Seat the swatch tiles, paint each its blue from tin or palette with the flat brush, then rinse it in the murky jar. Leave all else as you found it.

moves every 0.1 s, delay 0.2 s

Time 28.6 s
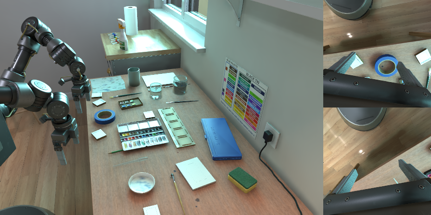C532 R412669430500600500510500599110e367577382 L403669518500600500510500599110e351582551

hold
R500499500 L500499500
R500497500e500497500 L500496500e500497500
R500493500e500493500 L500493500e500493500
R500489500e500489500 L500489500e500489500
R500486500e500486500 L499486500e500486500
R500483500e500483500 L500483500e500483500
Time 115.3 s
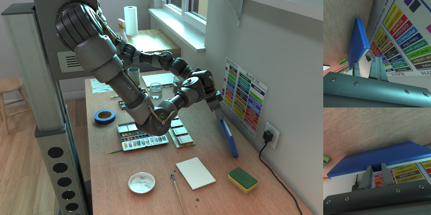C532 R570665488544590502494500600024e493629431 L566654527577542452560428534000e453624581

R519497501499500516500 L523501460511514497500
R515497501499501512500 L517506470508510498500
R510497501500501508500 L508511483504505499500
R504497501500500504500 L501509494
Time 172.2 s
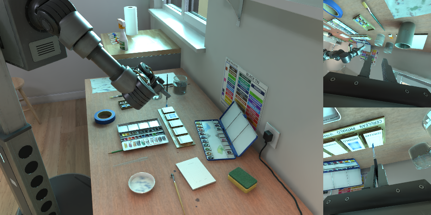C532 R511670546567572519472500596006e479617459 L414643621579547460540509591026e312609611

hold
hold
R495506506500500502500
R491512511501500503500e491509509
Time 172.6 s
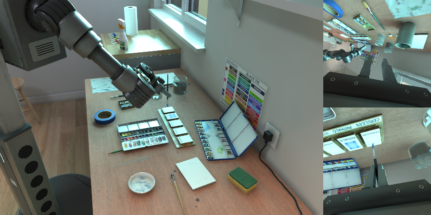C532 R512670547567572520472500596006e479617460 L414643621579547460540509591026e312609611

R492515510501500503500e492508509
R498512504e496504504
R501508494e498502494
R504503485e501499486
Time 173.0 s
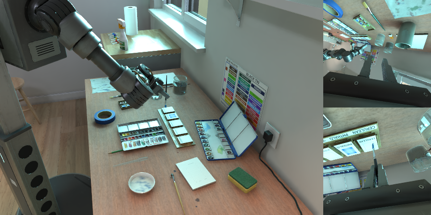C532 R509674550565573520472499596006e477619463 L414643621579547460540509591026e312609611

R507502477e501497479
R508502478e500497480
R504502493e500500495
R498502512e499503513
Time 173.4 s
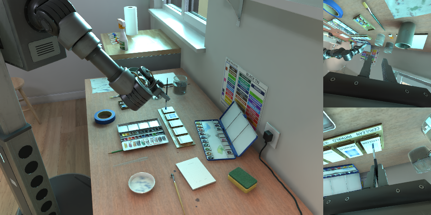C532 R510675546564574521472497596006e476619458 L414643621579547460540509591026e312609611

R495502524e498504524
R495502525e497503523
R499502508e498502506
R504502488e500500487
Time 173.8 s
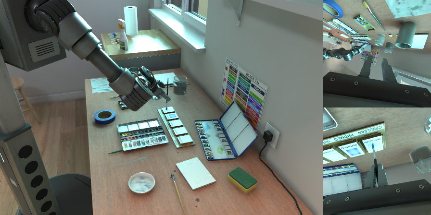C532 R511675547565574520472499596006e476620460 L414643621579547460540509591026e312609611

R509502475e501498476
R510502475e501497478
R504502493e500499495
R498502513e499502514
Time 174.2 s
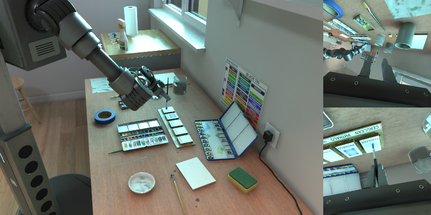C532 R511675547564574521472497596006e476620458 L414643621579547460540509591026e312609611

R494502526e498504525
R495502524e497504522
R500502507501500501500e498502505
R505502488
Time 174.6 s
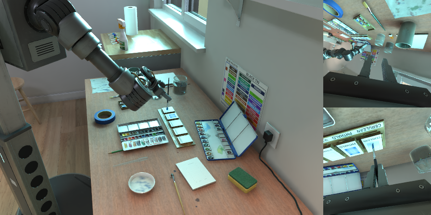C532 R512675548565574520472499596006e476620461 L414643621579547460540509591026e312609611

R509502475
R509502475
R504502493
R498502513
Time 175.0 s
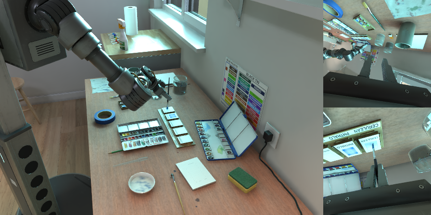C532 R513675546564574521472497596006e475620458 L414643621579547460540509591026e312609611

R495502525
R495502525
R499502508
R505502488
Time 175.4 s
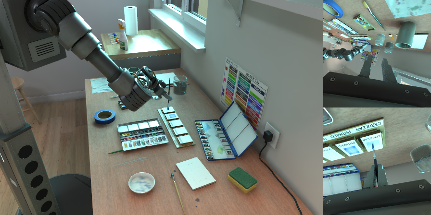C532 R513675548564574520472498596006e475620461 L414643621579547460540509591026e312609611

R509502475
R509502476
R504502493
R498502512
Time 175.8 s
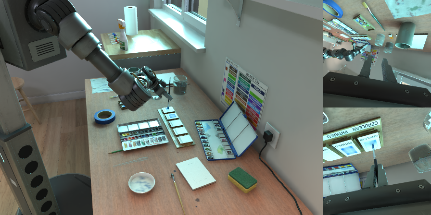C532 R514675547564574521472497596006e475621459 L414643621579547460540509591026e312609611

R495502525
R495502525
R499502508
R505502488
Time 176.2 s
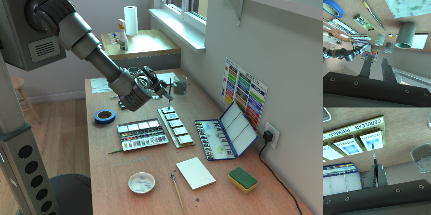C532 R514675548564574520472498596006e475621461 L414643621579547460540509591026e312609611

R509502475
R509502476
R504502493
R498502512
